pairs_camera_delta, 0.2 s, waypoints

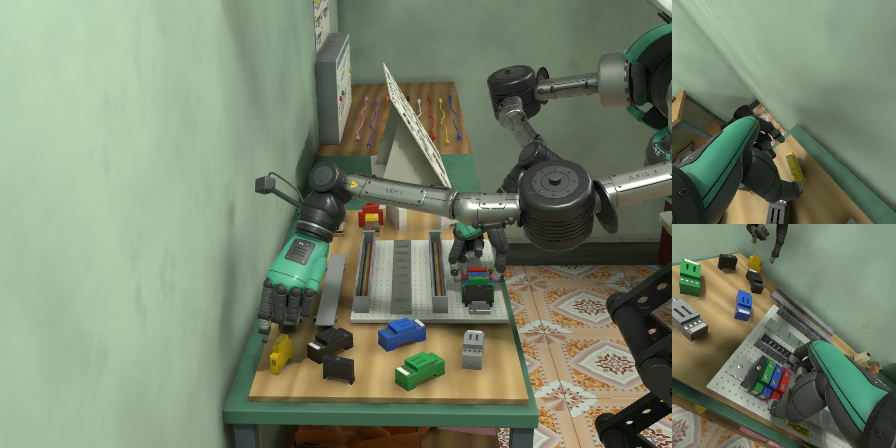R 243 88 1358, 4 93 36, -100 0 9, 32, tips 15 15 124, 15 78 125, 7 45 63, -10 42 56, -22 42 51. L -87 146 1180, -15 88 44, 36 -37 86, 43, tips 15 -7 124, 15 -87 126, 6 -43 75, -10 -40 66, -22 -39 60. Base. Camera 664, -5 -93 -38

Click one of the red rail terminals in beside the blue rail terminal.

R: position x=+0 y=+3 z=+1 grip=-15 thumb thumb_x=+1 thumb_y=+23 thumb_z=-4 index index_x=+3 index_y=-22 index_z=-4 middle middle_x=+0 middle_y=+0 middle_z=+1 ring ring_x=+0 ring_y=+0 ring_z=+0 little little_x=+1 little_y=-1 little_z=+1 | L: position x=+0 y=+0 z=+0 grip=+1 thumb thumb_x=+0 thumb_y=+0 thumb_z=+0 index index_x=+0 index_y=+1 index_z=+0 middle middle_x=+0 middle_y=+0 middle_z=+0 ring ring_x=+0 ring_y=+0 ring_z=+0 little little_x=+0 little_y=+0 little_z=+0 | base forward=+0 left=+0 turn_left=+0.0
